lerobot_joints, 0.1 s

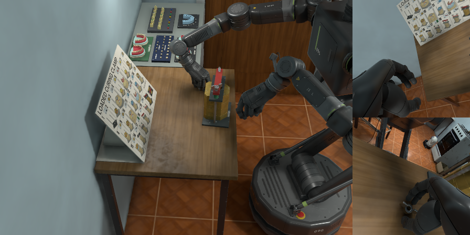R joints 79 24 -95 40 119 -97 -130, 515 -228 17, 0 1 -100, -80 60 1, 32, tips 15 23 124, 24 70 125, 6 70 125, -10 40 66, -21 39 59. L joints 98 62 -80 129 67 -86 67, 429 219 252, 1 0 -100, -100 0 -1, 28, tips 15 -26 124, 24 -68 125, 6 -68 125, -10 -41 66, -22 -39 59. Torso joints 282. Base. Camera 804 1169 1219, -9 -71 -70, -99 15 -3
{"right_j1.pos": 79.2, "right_j2.pos": 24.5, "right_j3.pos": -94.9, "right_j4.pos": 39.9, "right_j5.pos": 119.2, "right_j6.pos": -97.3, "right_j7.pos": -129.8, "right_grip.pos": 33, "right_thumb_x.pos": 14.9, "right_thumb_y.pos": 23.4, "right_thumb_z.pos": 124.1, "right_index_x.pos": 24.0, "right_index_y.pos": 70.2, "right_index_z.pos": 125.4, "right_middle_x.pos": 6.5, "right_middle_y.pos": 70.5, "right_middle_z.pos": 125.3, "right_ring_x.pos": -10.0, "right_ring_y.pos": 40.3, "right_ring_z.pos": 66.2, "right_little_x.pos": -21.0, "right_little_y.pos": 39.5, "right_little_z.pos": 59.2, "left_j1.pos": 98.3, "left_j2.pos": 62.0, "left_j3.pos": -79.7, "left_j4.pos": 129.3, "left_j5.pos": 67.0, "left_j6.pos": -85.5, "left_j7.pos": 67.0, "left_grip.pos": 29, "left_thumb_x.pos": 14.8, "left_thumb_y.pos": -25.5, "left_thumb_z.pos": 124.1, "left_index_x.pos": 24.0, "left_index_y.pos": -68.4, "left_index_z.pos": 125.0, "left_middle_x.pos": 6.2, "left_middle_y.pos": -68.1, "left_middle_z.pos": 125.1, "left_ring_x.pos": -9.9, "left_ring_y.pos": -40.5, "left_ring_z.pos": 65.5, "left_little_x.pos": -21.6, "left_little_y.pos": -39.4, "left_little_z.pos": 59.3, "t1.pos": 282.0, "forward.pos": 0.0, "left.pos": 0.0, "turn_left.pos": 0.0}

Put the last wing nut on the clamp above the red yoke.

{"right_j1.pos": 79.0, "right_j2.pos": 24.5, "right_j3.pos": -94.8, "right_j4.pos": 39.8, "right_j5.pos": 119.0, "right_j6.pos": -97.1, "right_j7.pos": -129.9, "right_grip.pos": 33, "right_thumb_x.pos": 14.7, "right_thumb_y.pos": 23.2, "right_thumb_z.pos": 124.1, "right_index_x.pos": 24.0, "right_index_y.pos": 70.4, "right_index_z.pos": 125.5, "right_middle_x.pos": 6.5, "right_middle_y.pos": 69.9, "right_middle_z.pos": 125.4, "right_ring_x.pos": -10.1, "right_ring_y.pos": 39.7, "right_ring_z.pos": 65.7, "right_little_x.pos": -20.9, "right_little_y.pos": 39.6, "right_little_z.pos": 58.6, "left_j1.pos": 98.4, "left_j2.pos": 62.0, "left_j3.pos": -79.7, "left_j4.pos": 129.3, "left_j5.pos": 67.0, "left_j6.pos": -85.5, "left_j7.pos": 67.0, "left_grip.pos": 29, "left_thumb_x.pos": 15.0, "left_thumb_y.pos": -25.9, "left_thumb_z.pos": 124.1, "left_index_x.pos": 24.0, "left_index_y.pos": -68.3, "left_index_z.pos": 124.9, "left_middle_x.pos": 6.2, "left_middle_y.pos": -68.0, "left_middle_z.pos": 125.1, "left_ring_x.pos": -9.9, "left_ring_y.pos": -40.5, "left_ring_z.pos": 65.6, "left_little_x.pos": -21.3, "left_little_y.pos": -39.4, "left_little_z.pos": 58.7, "t1.pos": 282.0, "forward.pos": 0.1, "left.pos": -0.1, "turn_left.pos": 0.0}
